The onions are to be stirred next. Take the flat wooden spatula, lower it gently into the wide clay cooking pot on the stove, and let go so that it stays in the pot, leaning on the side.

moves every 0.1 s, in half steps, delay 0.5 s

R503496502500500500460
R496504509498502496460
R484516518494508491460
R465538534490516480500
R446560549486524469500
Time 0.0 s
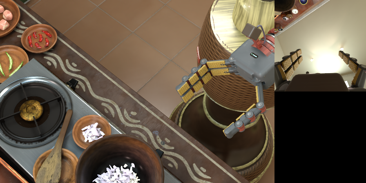C559 R525696349426527438552464423132e592642489

R430576560481530461460
R424584565481534458460
R423586567479534457460
R424586568479534457460
R424588568481534456460
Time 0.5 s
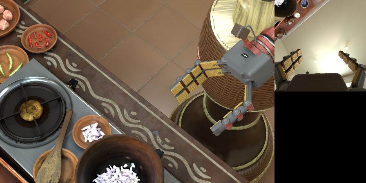C559 R520702353425532442542455421128e592642489

R425588567481536456460
R427590565481536456460
R428590566479534457460
R428590566479534457460
R428588566481534456461
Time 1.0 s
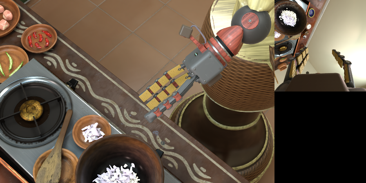C559 R500725369426551456498433426092e590643486

R435576557481530461500
R449562545486524469500
R463548537488520476500
R469542534490520477500
R466544535490520477500
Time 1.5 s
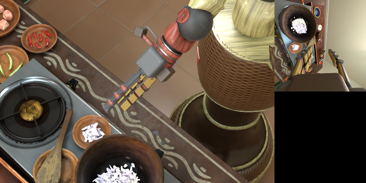C559 R480749385439571465450432446059e581643477

R464548535488518476500
R462550534488518476500
R458554536486520472500
R448570546484526465500
R438586553480532460500
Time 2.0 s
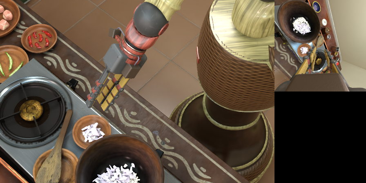C559 R467764395452581467425443467034e566642469

R433596557479534457500
R435596554478534459500
R447588548480530463500
R463572537486526469500
R480550523490518480500
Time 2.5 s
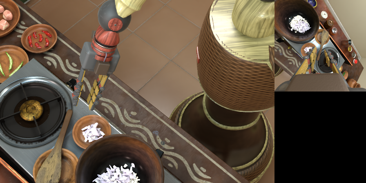C559 R454781405469588464408463489034e549649467

R492530511494512488500
R499512504
hold
hold
hold
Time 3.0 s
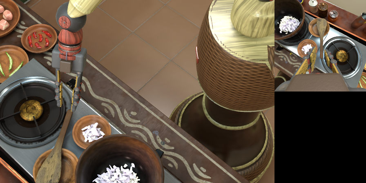C559 R439804417489589456402496518034e521667469

hold
R502496504
R505494504
hold
R503494502
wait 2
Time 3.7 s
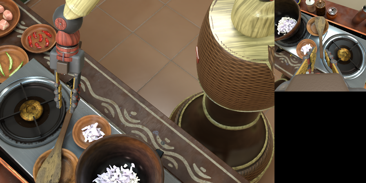C559 R439807417490588454402500521034e517670469

R497518500
R493542500498500499500
R492566501
R492572501
R497566500499500502500
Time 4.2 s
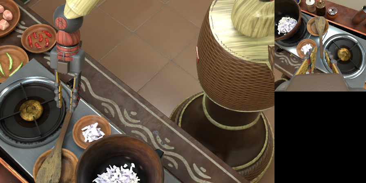C559 R439806418490588455402500521034e517670469

R502552501
R503532502
R503518502
hold
hold
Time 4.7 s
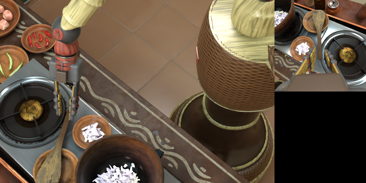C559 R437821417491588454402501521034e510678468

hold
R503498502500500500466
hold
hold
hold
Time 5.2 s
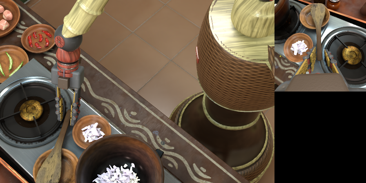C559 R437828417490588454402500521034e507684467

hold
hold
hold
hold
hold
hold
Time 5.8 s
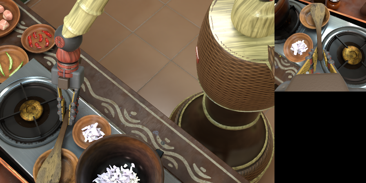C559 R437828417491588454402500521019e507684467

R502494501
R502484501
R502470501
R504444501
R509422502
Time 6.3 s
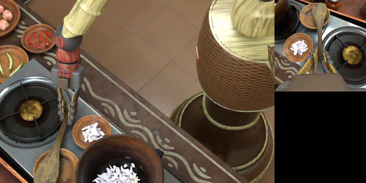C559 R437828417491588454402500521018e507684467

R518402496
R532396491
R546398485
R559404481
R574418475502502497500
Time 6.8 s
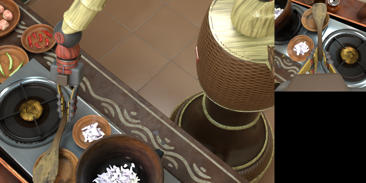C559 R437821417490588454402500521018e509681467

R584430471508504496500
R594446468514508495500
R598456466518512493500
R602468467522514491500
R605478466522514491500
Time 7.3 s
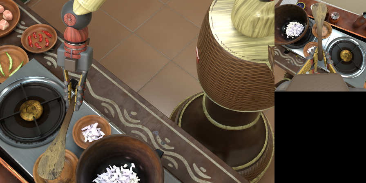C559 R447796413490588454402500521018e525664469

R605492466522514491500
R604502465522514491500
R594512468520512493500
R581518475518510493500
R555520486511508496500
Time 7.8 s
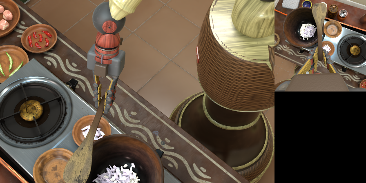C559 R471785404490594468405500531018e545651466

R529518494505506496500
R511510498
hold
hold
hold
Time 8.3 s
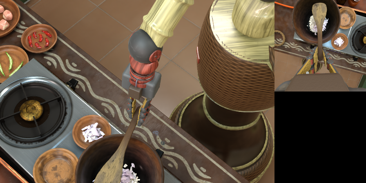C559 R495788396493599486409499541018e556648458

R507510500
R508524499500498500500
R507536500
R503536500
R503530502
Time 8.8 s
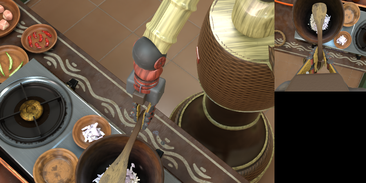C559 R497790395494599488410500543018e556649456

R503522502
R503512502
R503508502
hold
hold
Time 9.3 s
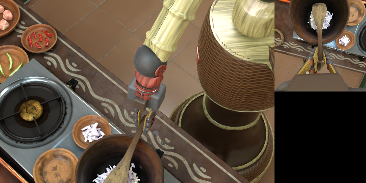C559 R498798394495599488409500542018e553652453

R502496501
hold
R502496501500498500540
R502498501500498500540
R502498501500500500540
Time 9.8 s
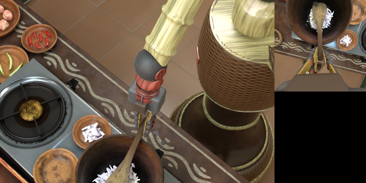C559 R498801395495599488409500542018e551654451

R503498502500500500540
R503496502500500500540
R502496504498500499540
R502496504497500500540
R502498504499500502540
R503496502500500500540
R503482502500500500540
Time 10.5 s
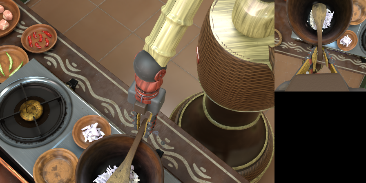C559 R498802394495599488409500542029e551654451

R504466505500500500540
R508440516496500502540
R514418525491502506540
R518404536487502508533
R522406544484502508500
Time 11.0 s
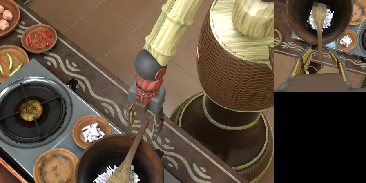C559 R498802395495599488409501542073e551654451

R523414550481502508500
R524424548482502507500
R520444540488500506500
R515464526492500504500
R508484513
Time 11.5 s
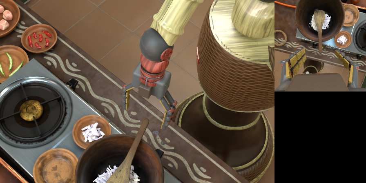C559 R500786399491598482409500542117e562645463

R502492504
hold
hold
hold
hold
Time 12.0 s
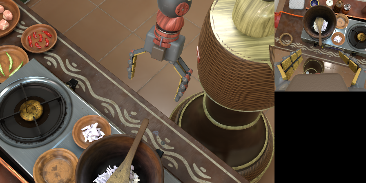C559 R505770409485594469410500543132e579639480

R504496505
hold
hold
R503498502
hold
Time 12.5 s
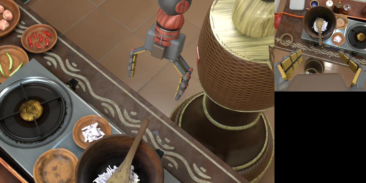C559 R505769410485594469410500543132e580638481

hold
hold
hold
hold
hold
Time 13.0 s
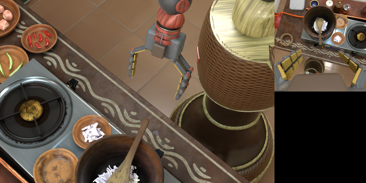C559 R505769410485594469410500543132e580638481

hold
hold
hold
hold
hold
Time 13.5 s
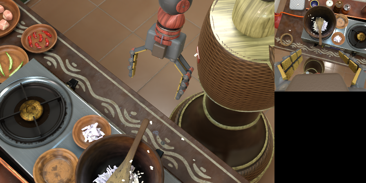C559 R506769410485594469410500543132e580638481

hold
hold
hold
hold
hold
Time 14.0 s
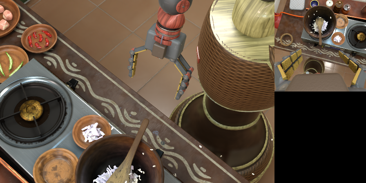C559 R506769410485594469410500543132e580638481

hold
hold
hold
hold
hold
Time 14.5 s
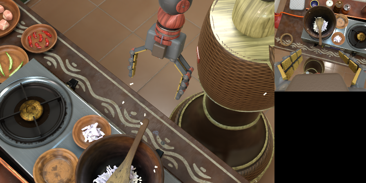C559 R506769410485594469410500543132e580638481

hold
hold
hold
hold
hold
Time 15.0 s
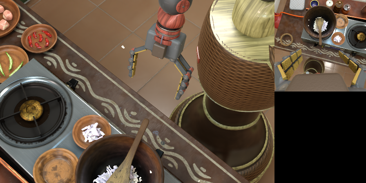C559 R506769410485594469410500543132e580638481

done
